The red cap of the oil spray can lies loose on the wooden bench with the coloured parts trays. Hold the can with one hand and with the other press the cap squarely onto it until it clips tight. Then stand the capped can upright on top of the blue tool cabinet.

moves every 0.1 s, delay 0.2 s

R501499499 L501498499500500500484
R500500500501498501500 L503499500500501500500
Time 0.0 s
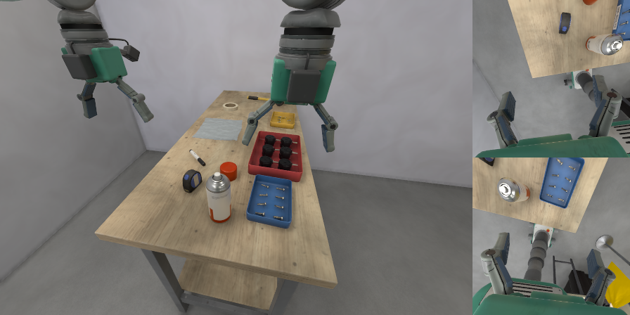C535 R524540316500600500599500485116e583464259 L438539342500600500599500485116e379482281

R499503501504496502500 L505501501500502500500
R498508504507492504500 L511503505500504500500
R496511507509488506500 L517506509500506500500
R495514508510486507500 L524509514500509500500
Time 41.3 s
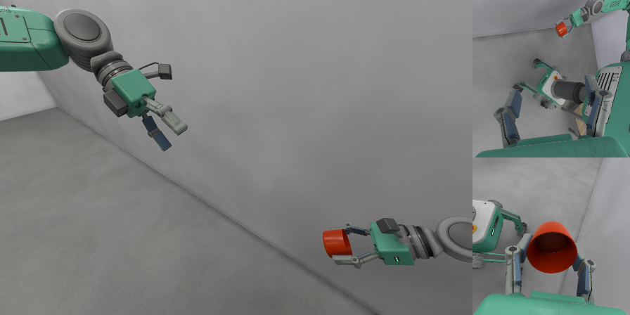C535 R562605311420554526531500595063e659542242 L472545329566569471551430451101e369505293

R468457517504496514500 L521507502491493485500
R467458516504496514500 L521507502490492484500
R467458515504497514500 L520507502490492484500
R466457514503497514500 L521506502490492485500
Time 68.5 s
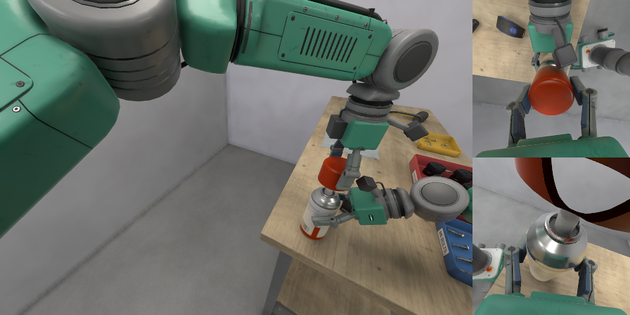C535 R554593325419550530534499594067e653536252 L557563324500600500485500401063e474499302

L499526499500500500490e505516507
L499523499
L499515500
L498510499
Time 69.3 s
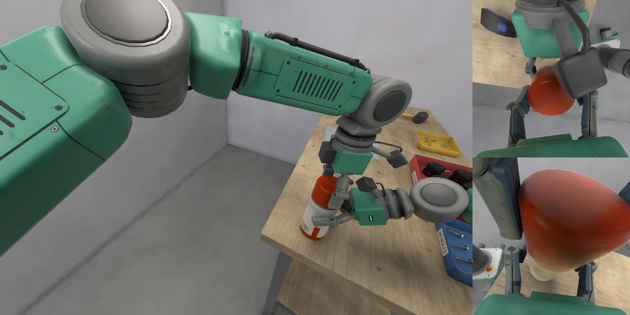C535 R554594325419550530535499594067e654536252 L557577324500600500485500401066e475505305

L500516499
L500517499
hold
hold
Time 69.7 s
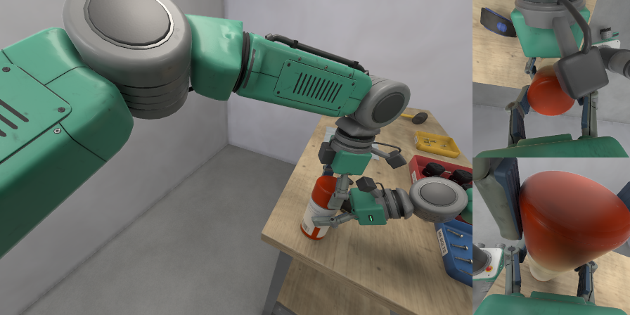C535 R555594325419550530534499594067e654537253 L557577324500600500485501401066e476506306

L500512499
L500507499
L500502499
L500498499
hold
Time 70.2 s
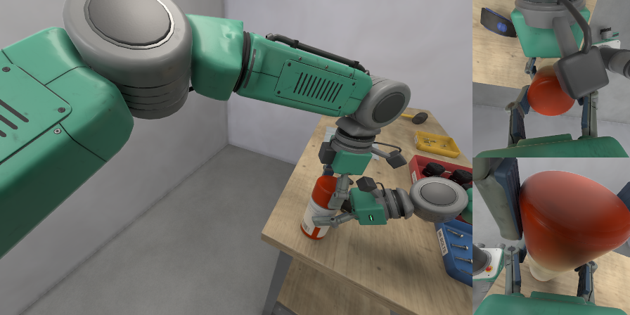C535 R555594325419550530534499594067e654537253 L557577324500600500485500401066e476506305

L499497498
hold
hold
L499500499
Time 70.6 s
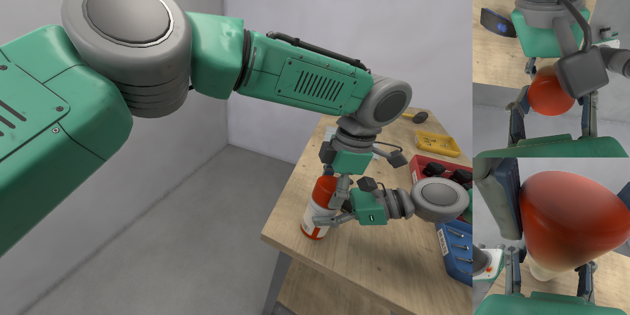C535 R554594325418549530534499594067e654537252 L557577324500600500485500401066e475505304

L499502499500500500534
hold
L499502499
hold
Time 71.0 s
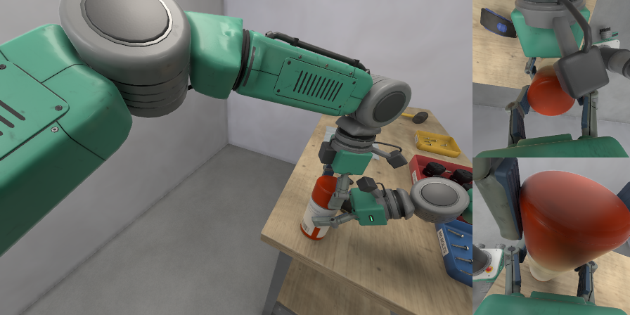C535 R554594325419549530535499594067e654537252 L557577324500600500485500401066e475505305

hold
hold
L498497499
L498492499
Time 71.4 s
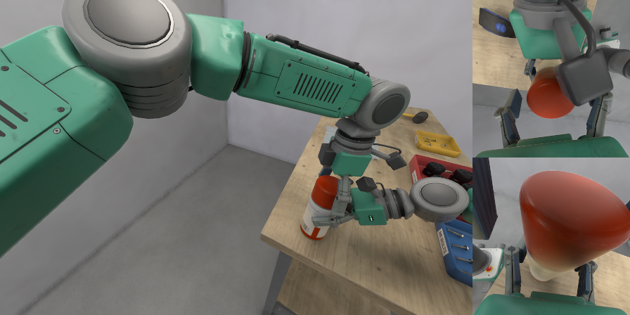C535 R554594325419550530534499594067e653536252 L557578324500600500485500401101e475505305

L499485499
L498471500e500495497
L495460499e497490496
L483458500500497500500
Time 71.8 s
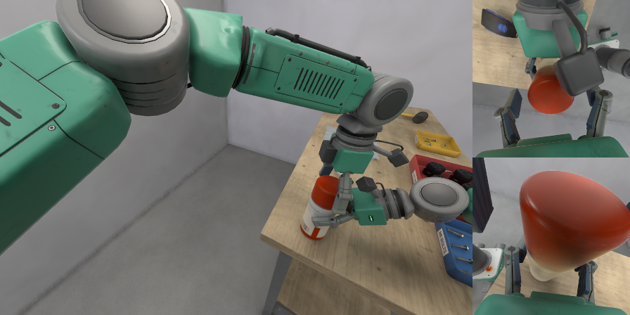C535 R554594325419550530534499594067e653536252 L557575324500600500485500401101e475504304

L469463500500495500500
L455473500500492500500
L448482500500491500500e454478506
L446487500499491500500e452483506
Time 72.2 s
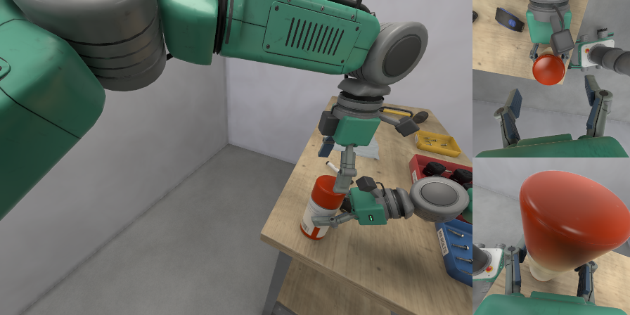C535 R554594325419550530534499594067e653536252 L550559324500600500488500401100e467495303

R499499499 L445488501499490500500e453485503
R499494499 L445488501500490501500e454486500
R499487499 L446488500500490501500
R498473499 L446488499499490501500
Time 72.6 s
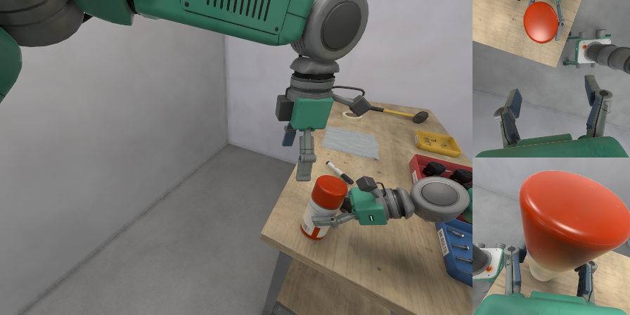C535 R554594325419550530534499594067e653536252 L528552324501600500502500400100e445485305

R498461498500501500500 L445488499499490500500
R498452497500502499500 L445487499500491500500e454495492
R498449496500504499500 L444487500500491501500e454498491
R498452495501507500500 L445488500500490501500e456499488
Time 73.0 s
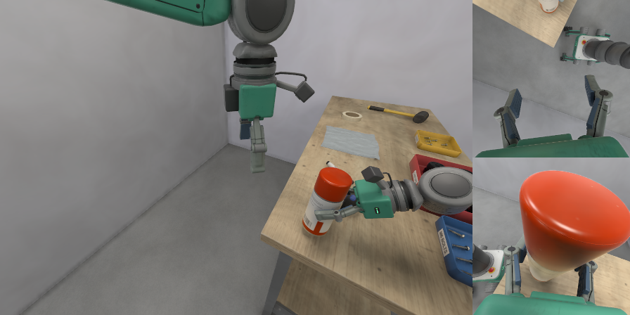C535 R554585324419550530535501594067e654531250 L506548324501600500517500401101e424479301

R499458495501510501500 L445488500500490501500e457500486
R499469494500509500500 L445488500500490501500e457503484
R498479496500505500500 L445488500500491501500e458505483
R498490498500502500500 L445488501499491501500e460507482
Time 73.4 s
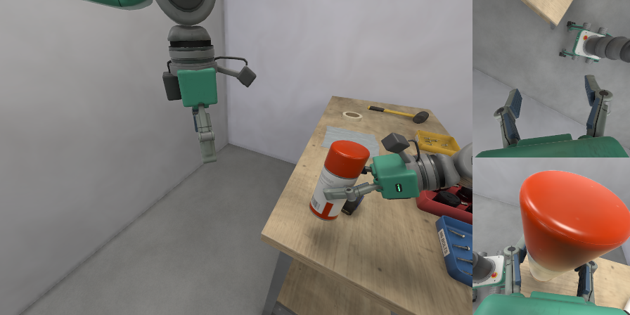C535 R554566323422550538544500590067e654518244 L483543325500600501530500405101e403478295

L447488501499490500500e462509482
R500497499 L451489501500491500500e465510482
L455490500500492501500e470511484
L467492499500494501500
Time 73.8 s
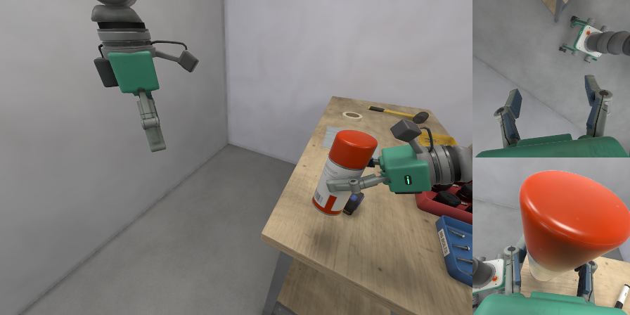C535 R554562322424550542548501587067e653512241 L461538326501600500543500410101e385481287

L479494499500496501500
L490497500
hold
hold
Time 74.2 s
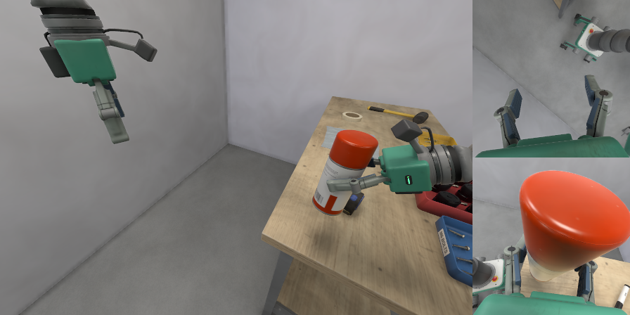C535 R555562322424550542548501587067e654513241 L447535326501600500551500414100e375485281

hold
hold
hold
B500500502
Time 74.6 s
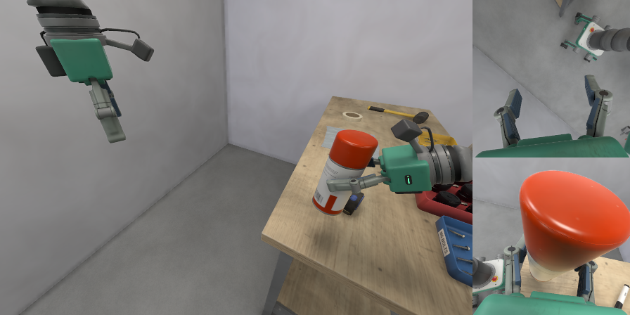C535 R555562322424550542548501587067e654513241 L446535326500600500551500414100e374485281

B498503507
B496506514
B494510521
B491514529
B489517536
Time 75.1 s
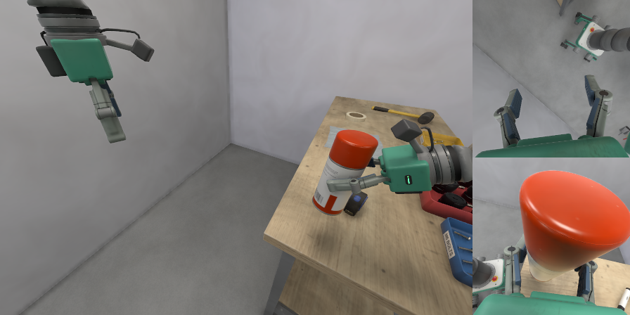C535 R554562322424549542548501587067e651512243 L446535326499600500551500414101e371485279

L495499498 B487520543
B485522549
B483524556
B481526561
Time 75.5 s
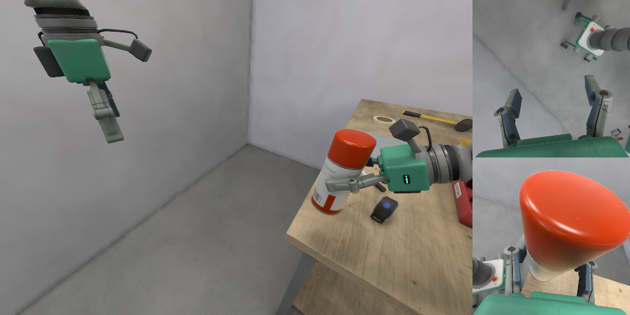C535 R554562322424550542548501588067e650512244 L445535326500600500551500414101e370485277

B479529567
B478531571
B477533576
B476534579
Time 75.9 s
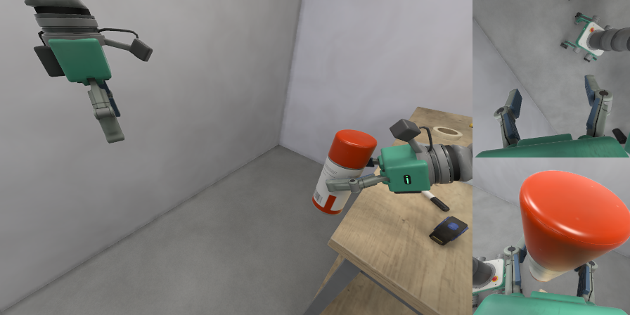C535 R554562322424550542548501588067e653512242 L446535326500600500551500414100e373485280

B474535581
B474536582
B473536584
B473536585
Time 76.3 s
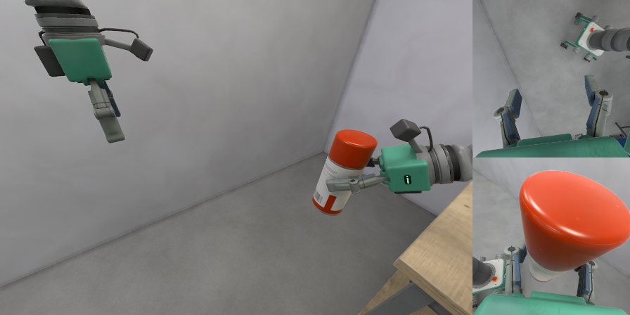C535 R554562322424550542548501588067e653512241 L446535326500600500551500414100e374485280

B473537586
B474537585
B474536582
B474535580
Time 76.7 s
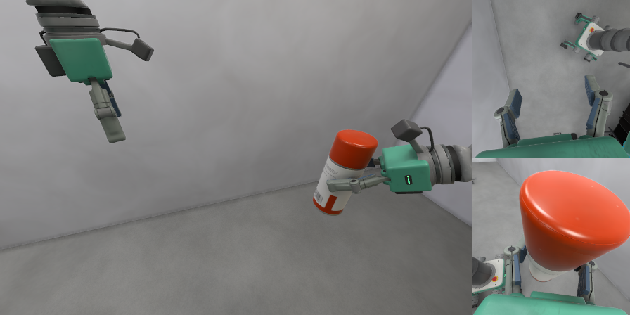C535 R554562322424550542548501588067e654513241 L446535326500600500551500414100e374485280

B476533578
B477532575
B478530571
B479529565
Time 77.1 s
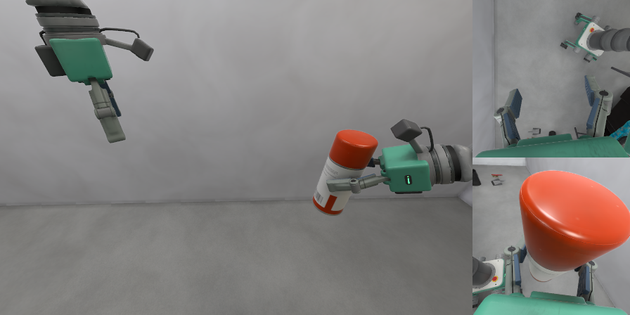C535 R555562322424550542548500588067e654513241 L446535326500600500551500414100e375485280

B481526561
B483524556
B486521549
B488519542
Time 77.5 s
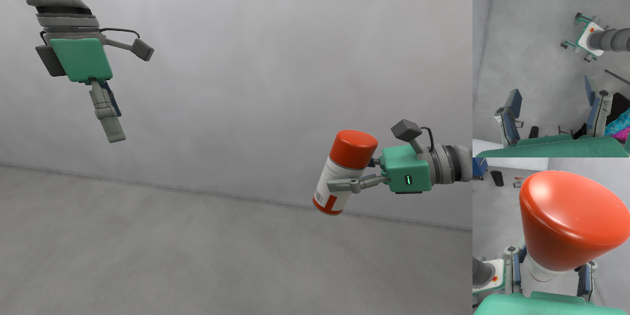C535 R555562322424550542548500587067e654513241 L446535326500600500551500414100e375485280

B490516535
B492513529
B494509521
B496506513
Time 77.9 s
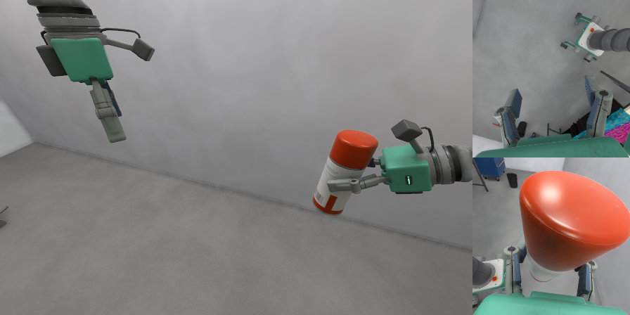C535 R555562322424550542548500587067e655513241 L447535326500600500551500414100e375485280

B498503506
B501502504
B504503509
B508506516
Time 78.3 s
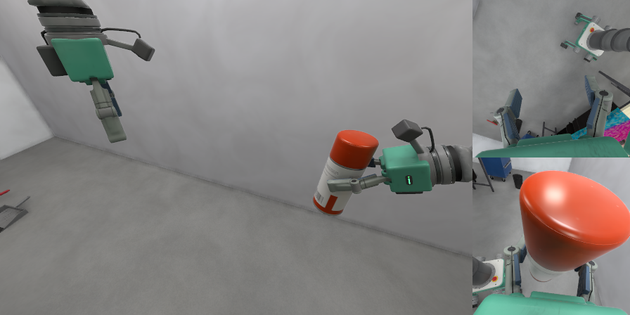C535 R555562322424550542549500587067e655513241 L447535326500600500551500414100e376485281

B512509524
B515512531
B517514538
B520517544
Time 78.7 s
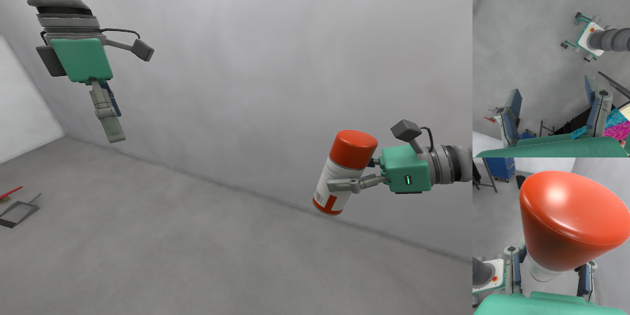C535 R554562322424549542548501587067e652513242 L446535326499600500551501414100e373485281

B523519551
B526521557
B528523562
B530525566
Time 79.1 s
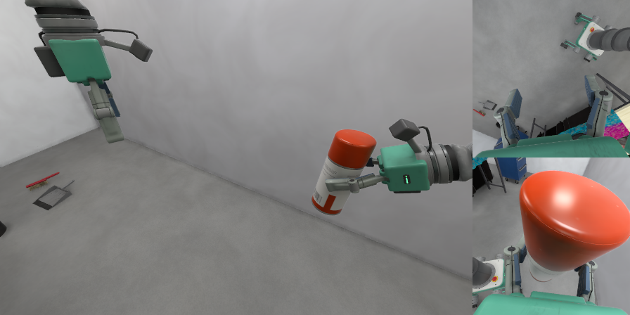C535 R554562323424550542548500587067e652512242 L445535326500600500551500414100e373485281

B532527571
B533529576
B534530578
B536531581
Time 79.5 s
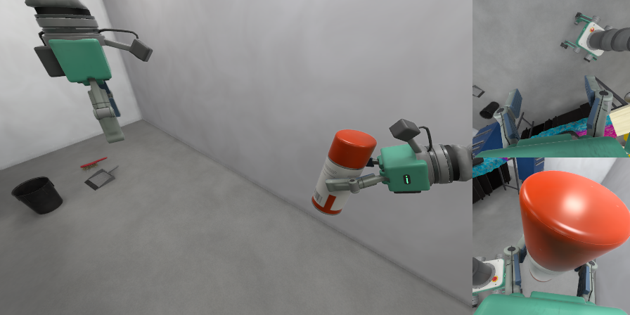C535 R554562322424550542548501588067e650512249 L446535326500600500551500414100e369485279

B537532583
B537533585
B537533585
B538533585
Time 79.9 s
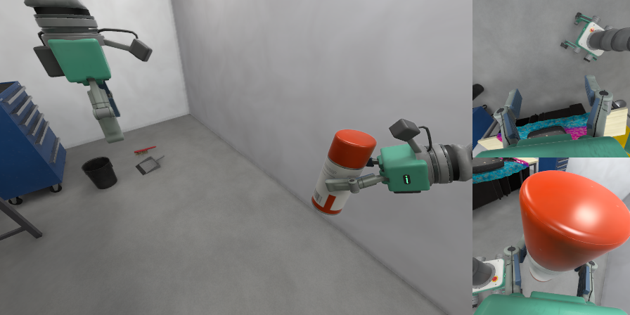C535 R554562322424550542548501588067e652512242 L446535326500600500551500414100e373485280

B538533585
B537533584
B535532582
B535531580
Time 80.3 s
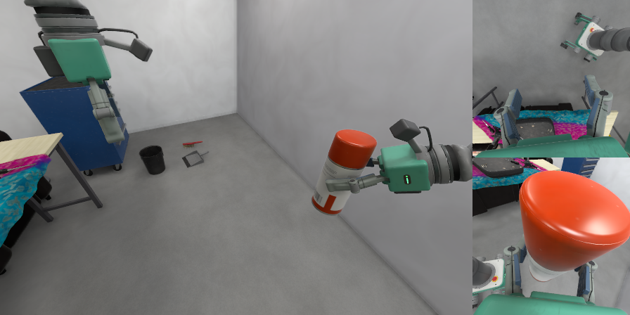C535 R554562322424550542548501588067e652512242 L446535326500600500551500414100e373485280

B534529576
B532527573
B530526568
B528524563
